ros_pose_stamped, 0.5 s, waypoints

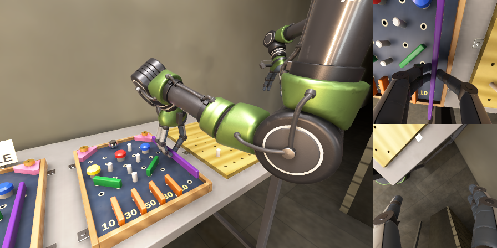R 684 -51 185, 0 0 -100, 100 0 0, 126, tips 0 -75 146, 12 74 147, -12 74 147. L 359 433 57, -4 6 -100, 54 -84 -7, 4, tips 0 9 144, 12 -12 146, -12 -12 146. Base. Camera -129 412 336, 93 -5 -36, -5 -100 0
right_pose: {position: {x: 0.6845, y: -0.0515, z: 0.1854}, orientation: {x: -0.707, y: -0.707, z: 0.002, w: 0.000}}
right_gripper: {position: 0.1261}
right_thumb: {thumb_x: 0.0000, thumb_y: -0.0748, thumb_z: 0.1456}
right_index: {index_x: 0.0115, index_y: 0.0736, index_z: 0.1467}
right_middle: {middle_x: -0.0115, middle_y: 0.0736, middle_z: 0.1467}
left_pose: {position: {x: 0.3588, y: 0.4326, z: 0.0569}, orientation: {x: -0.959, y: -0.279, z: 0.011, w: 0.035}}
left_gripper: {position: 0.0039}
left_thumb: {thumb_x: 0.0000, thumb_y: 0.0092, thumb_z: 0.1445}
left_index: {index_x: 0.0115, index_y: -0.0118, index_z: 0.1465}
left_middle: {middle_x: -0.0115, middle_y: -0.0118, middle_z: 0.1463}
base: {forward: 0.0000, left: 0.0000, turn_left: 0.000}

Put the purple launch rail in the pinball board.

right_pose: {position: {x: 0.6847, y: -0.0518, z: 0.1853}, orientation: {x: -0.707, y: -0.707, z: 0.002, w: 0.000}}
left_pose: {position: {x: 0.3579, y: 0.4351, z: 0.0414}, orientation: {x: -0.959, y: -0.279, z: 0.011, w: 0.039}}
left_gripper: {position: 0.0000}
left_thumb: {thumb_x: 0.0000, thumb_y: -0.0103, thumb_z: 0.1340}
left_index: {index_x: 0.0115, index_y: 0.0066, index_z: 0.1381}
left_middle: {middle_x: -0.0115, middle_y: 0.0066, middle_z: 0.1378}
base: {forward: 0.0001, left: -0.0001, turn_left: 0.000}
